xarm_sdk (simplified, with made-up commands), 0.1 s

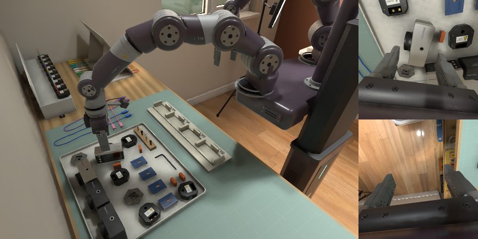R 348 44 220, 0 0 -100, 0 100 0, 94. L 279 671 102, 0 0 -100, -94 33 0, 69. Base. Camera -354 791 657, 65 -45 -62, -57 -82 0
right.set_servo_cartesian([347.8, 44.3, 220.3, -179.9, -0.1, -180.0])
right.set_gripper_position(850)
left.set_servo_cartesian([278.8, 671.2, 101.5, -179.9, 0.3, -109.3])
left.set_gripper_position(624)
base.move(0.0, 0.0, 0.0)

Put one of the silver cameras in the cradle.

right.set_servo_cartesian([347.8, 44.3, 220.3, -180.0, -0.1, -180.0])
left.set_servo_cartesian([279.3, 670.5, 96.8, -179.9, 0.3, -109.3])
